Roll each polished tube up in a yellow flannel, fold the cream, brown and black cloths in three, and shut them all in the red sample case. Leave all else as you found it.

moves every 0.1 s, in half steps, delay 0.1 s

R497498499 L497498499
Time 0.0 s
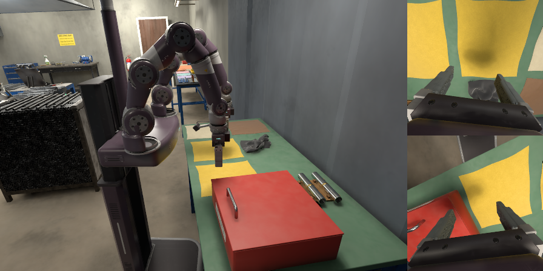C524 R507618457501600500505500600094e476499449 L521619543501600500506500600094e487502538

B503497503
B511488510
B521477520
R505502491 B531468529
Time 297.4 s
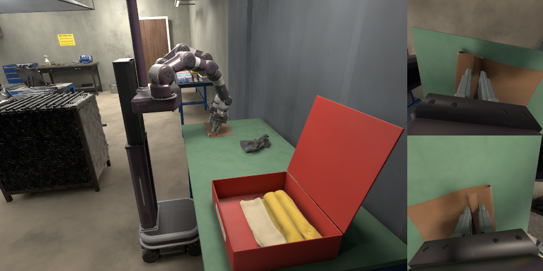C524 R510652614466594496407466488020e498542590 L504652657466594495593534512020e496535652

R519484499500500496500 L518484501501500497500
R522484502500500494500 L522484502501500493500
R525484503501500491500 L526484500503500490500
R522486502501500491500 L524484501501500491500
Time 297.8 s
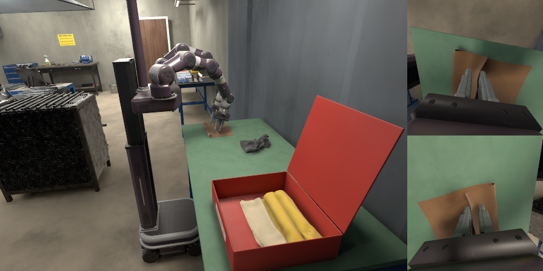C524 R514649615469595496406469488020e499540589 L509648658469595496594531512020e496532652

R513490499501500493500 L515490500
R504494499 L504494499501500497500
R499498498
hold
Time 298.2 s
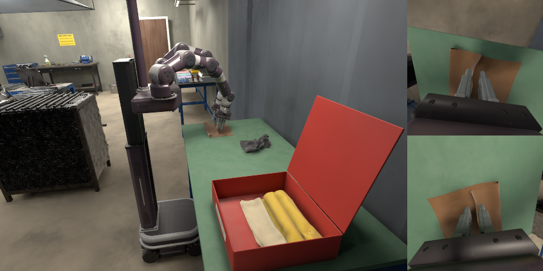C524 R517647615473596497405473488020e499538589 L511647658472596497595528512020e496531651

R501498497499500498526 L502498499499500498526
R517496500501500491500 L518498501501500491500
R536494503502500484500 L536496503502500484500
R545494506503500480500 L544494502503500480500
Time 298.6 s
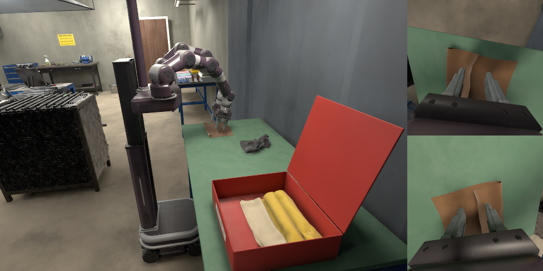C524 R520647615477597497404476487046e499538589 L514647659476597497596524512045e496530651

R545496506504500479500 L546494503502500478500
R543500504503500480500 L545500504503500480500
R542506503503500480500 L543506504503500480500
R540512503503500480500 L540510503503500481500
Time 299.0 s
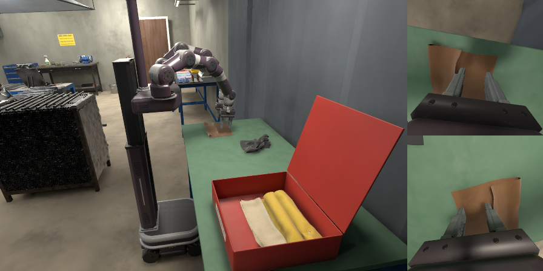C524 R529647617491600499401491487046e499537589 L524647660491600499599510512046e496529651

R538512502501500482500 L536510503501500482500
R524506501502500488500 L522506500502500488500
hold
L499498498
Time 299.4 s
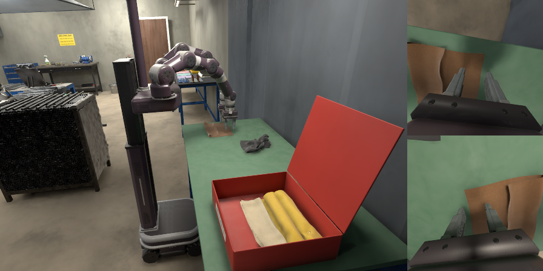C524 R536649618500600500401501487046e499540588 L530649661500600500599500513046e496531651

hold
hold
hold
R497518497 L499516496
R495536498 L497534497
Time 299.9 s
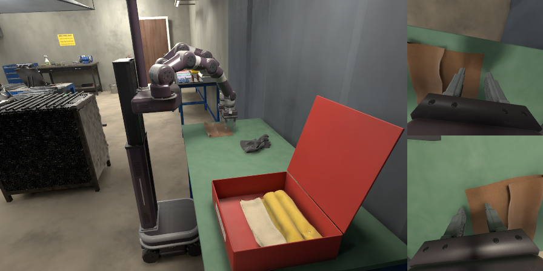C524 R536649618501600500401501487046e499539588 L530649661500600500599500513046e496531651

R497534497 L497532497
R499520498 L497518499
R499512496 L499510498
R497512497 L497510497
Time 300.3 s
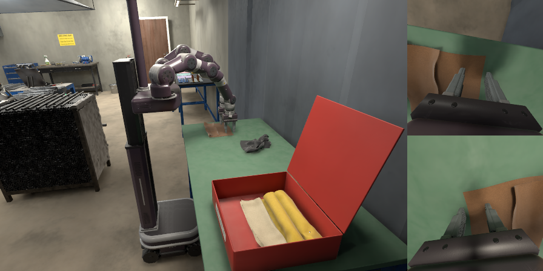C524 R536655618501600500401501487046e499545589 L530655661500600500599500513046e497537651

hold
hold
hold
R497506497500500500497 L499504498499500498497
